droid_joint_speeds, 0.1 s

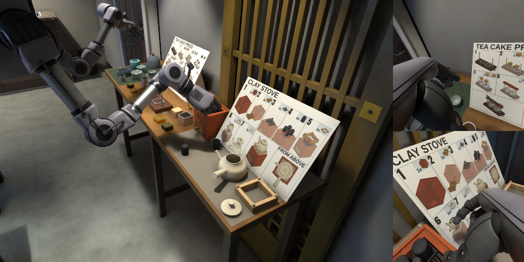R joints 11 25 105 -6 -81 101, 556 -473 165, 61 15 -78, 11 -99 -11, 28, tips 15 16 125, 23 76 126, 5 43 74, -11 40 66, -27 37 60. L joints 39 -13 100 -21 -90 35, 645 209 295, 30 -24 -92, -82 -56 -12, 96, tips 15 12 123, 26 -105 124, 5 -106 125, -16 -106 122, -40 -102 103. Torso joints 778. Base. Camera -120 -1111 646, 57 62 -54, 73 -68 0

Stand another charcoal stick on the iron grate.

[-0.52, 0.16, -0.01, -0.25, 0.26, 0.77, 0.70, 0.000, 0.000, 0.000, 0.000, 0.000, 0.000, 0.000, 0.000, 0.000, 0.000, 0.000, 0.000, 0.000, 0.000, 0.000, 0.01, 0.01, 0.00, 0.00, 0.00, 0.00, 0.00, 0.000, 0.000, 0.000, 0.000, 0.000, 0.000, 0.000, 0.000, 0.000, 0.000, 0.000, 0.000, 0.000, 0.000, 0.000, 0.000, 0.000, 0.000, 0.00]
